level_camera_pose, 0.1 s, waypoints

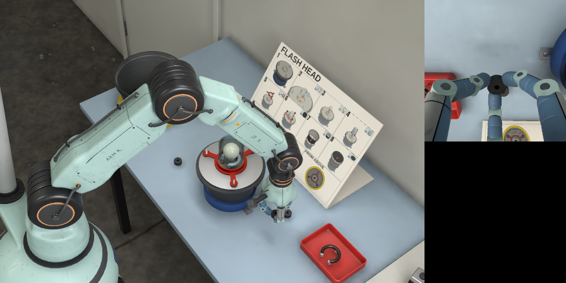R 171 1325 911, 0 100 -1, -9 1 100, 18, tips 0 -15 146, 16 9 146, -15 8 146. Base. Camera 1408, 0 75 66, 100 0 0
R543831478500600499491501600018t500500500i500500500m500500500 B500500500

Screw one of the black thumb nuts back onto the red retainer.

R541813479500600499492501600003t500512494i484490491m515491491
